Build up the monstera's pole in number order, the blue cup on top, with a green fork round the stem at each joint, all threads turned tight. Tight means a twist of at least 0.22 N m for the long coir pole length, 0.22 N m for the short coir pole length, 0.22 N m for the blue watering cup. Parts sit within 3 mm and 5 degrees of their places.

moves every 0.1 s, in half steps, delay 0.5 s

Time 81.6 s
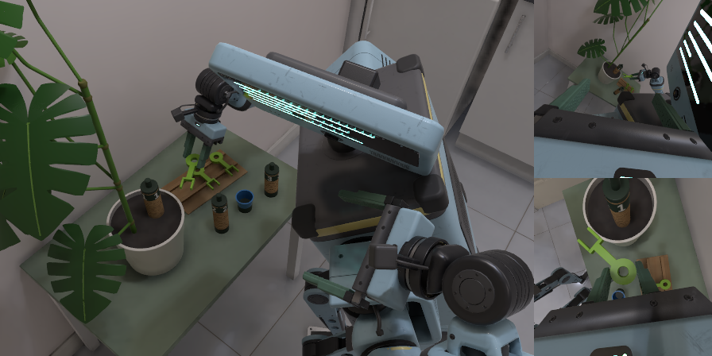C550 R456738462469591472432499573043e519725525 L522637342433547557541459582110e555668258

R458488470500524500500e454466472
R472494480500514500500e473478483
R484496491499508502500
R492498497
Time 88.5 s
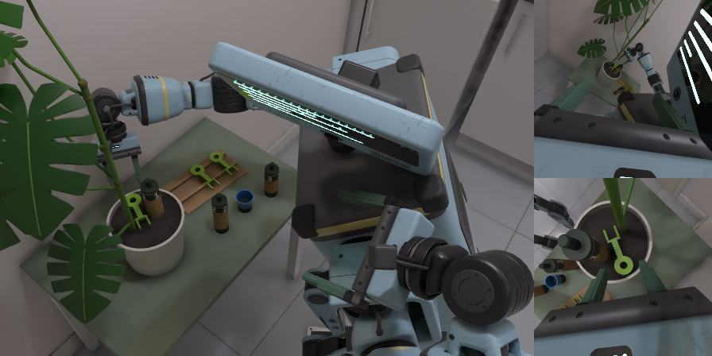C550 R414749450515591460406500465056e480704491 L522637342433547557541459581110e555668258

hold
R502516497
R506532492
R505538489
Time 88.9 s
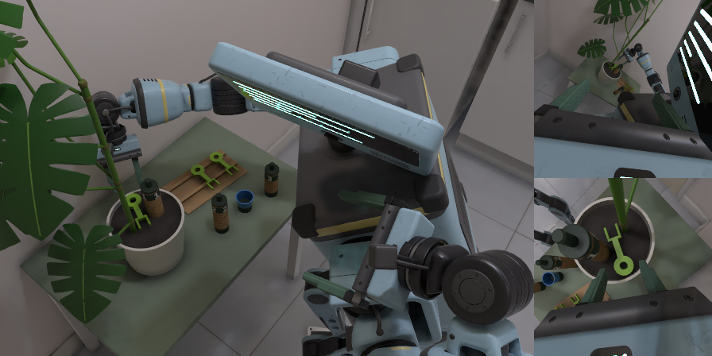C550 R414750450516591461407500463056e480704491 L522637342433547557541459581110e555668258

R503534492502500501500
R503530495
R502526497
R500520500
R500518500
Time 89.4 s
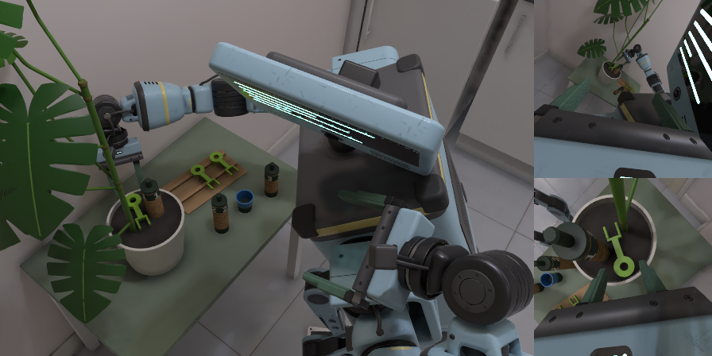C550 R415755449516590460407500463056e481707490 L522637342433547557541459581110e554668258

R500512500
hold
hold
R500500500500500500484
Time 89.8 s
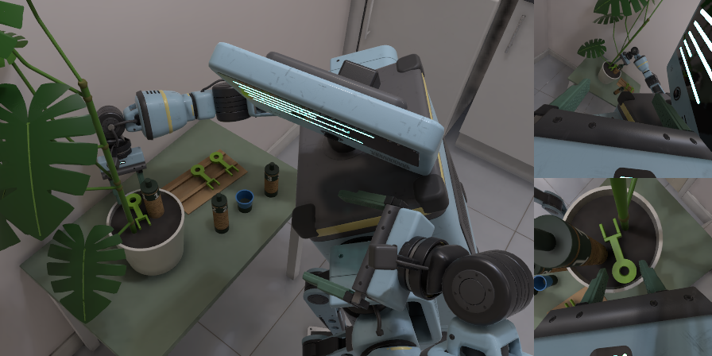C550 R416761448515591461407500463056e482709490 L522637342433547557541459581110e555668258

hold
hold
hold
hold
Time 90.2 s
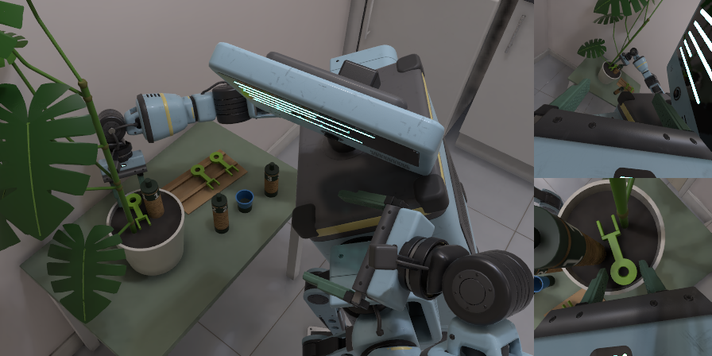C550 R416763448515591461407500463056e482709489 L522637342433547557541459581110e555668258

R500500500500500500495
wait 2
R500476500
R500450500
R500434500
R500428500
R500424500
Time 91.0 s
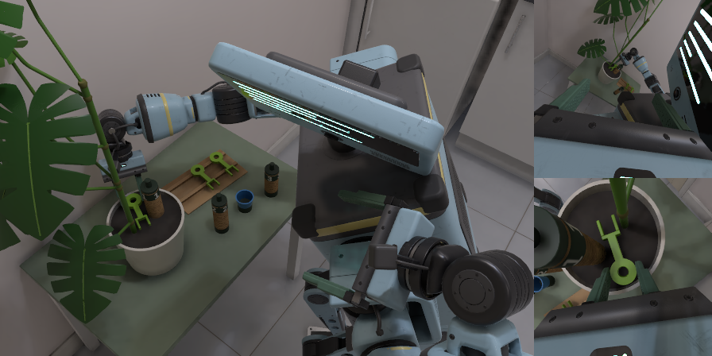C550 R416763448515591461407500463043e482710489 L522637342433547557541459581110e555668258

R502424501
R503424502
R507428505498504499500
R516446516498514499500
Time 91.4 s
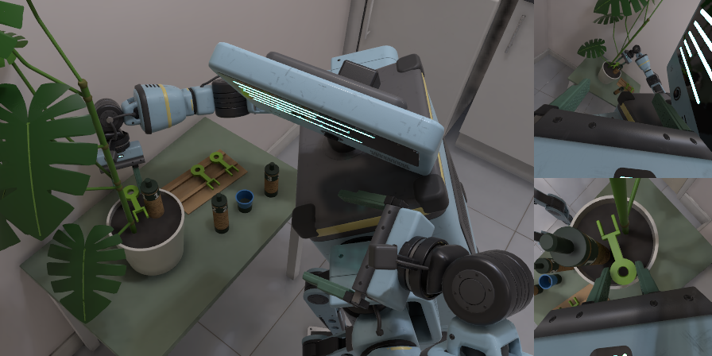C550 R415750448515591461407500463043e481705492 L522637342433547557541459581110e555668258

R528466530500526500500e527516556
R531486532498534499500
R527496527498536499500
R522500518498536499500
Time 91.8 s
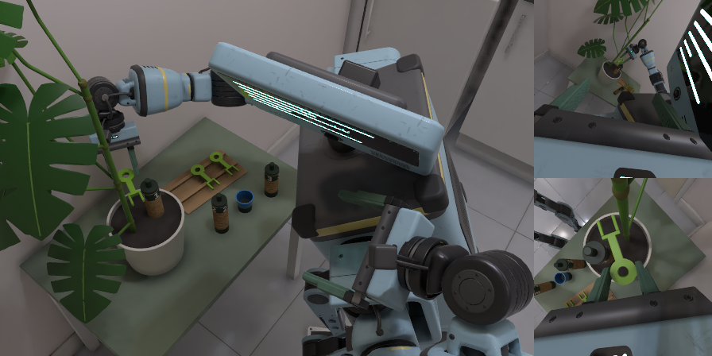C550 R416734448515591461407500464043e480698494 L522637342433547557541459581110e554668258

R515500510498536499500
R510502507501536498500
R508502506501536498500
R506500502498536499500
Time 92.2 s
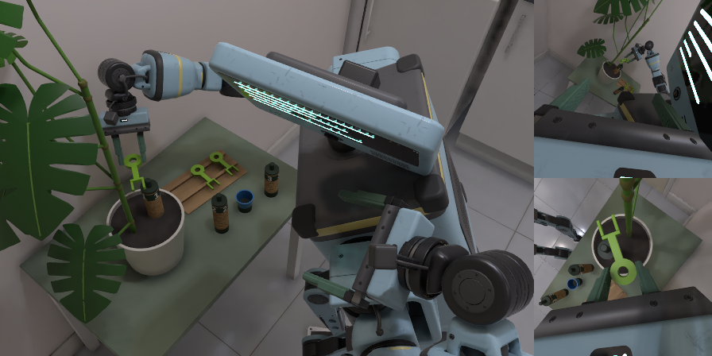C550 R422729455505591458401500487043e487702507 L522637342433547557541459581110e555668258

R506500502498536499500
R503500502500536500500
R503500502500536500500
R506502502500536500500
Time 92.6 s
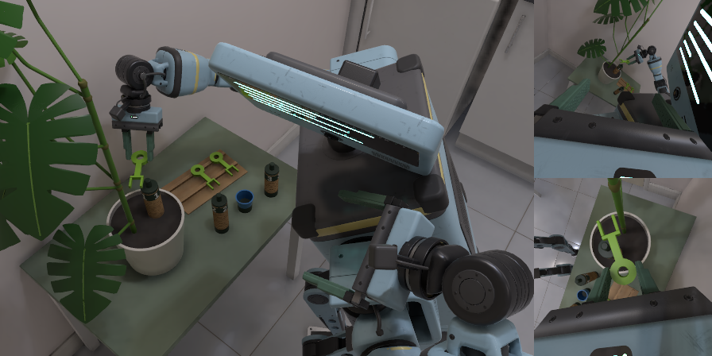C550 R425729456494591458401500515043e492705513 L522637342433547557541459581110e555668258

R505500503500538500500
R503500502500536500500
R504500501500532500500
R504502501500522500500
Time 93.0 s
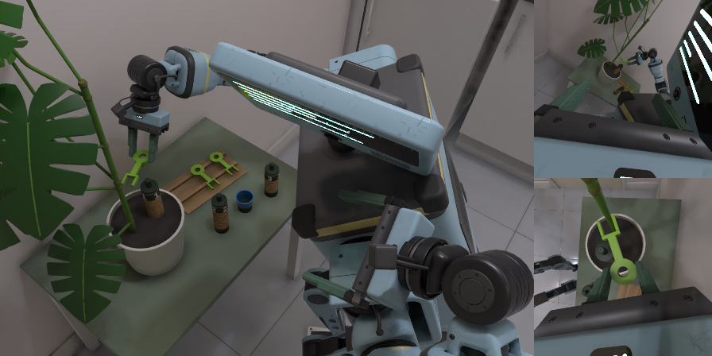C550 R426729457483591461409500541043e496707517 L522637342433547557541459581110e555668258

R502500501500514500500
R502500501498508499500
hold
R500500500500502500500
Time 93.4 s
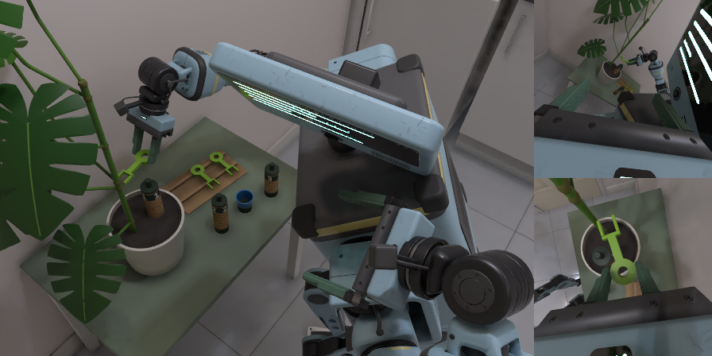C550 R427729457473591468423500564043e498708519 L522637342433547557541459581110e555668258

hold
hold
R516502484
R530502468500498500500
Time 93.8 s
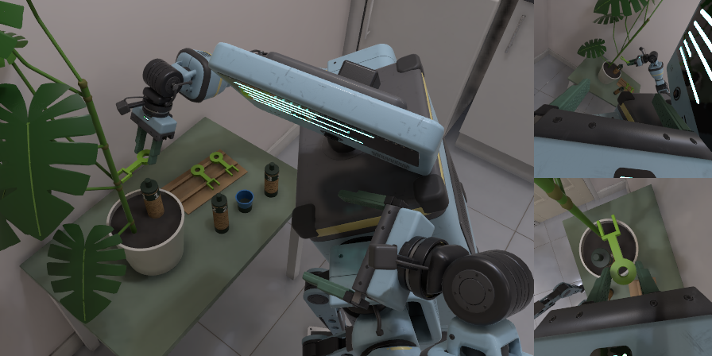C550 R427729457471591469428501570043e499708519 L522637342433547557541459581110e555668258

R532504462
R526504464
R509504470
R493502473
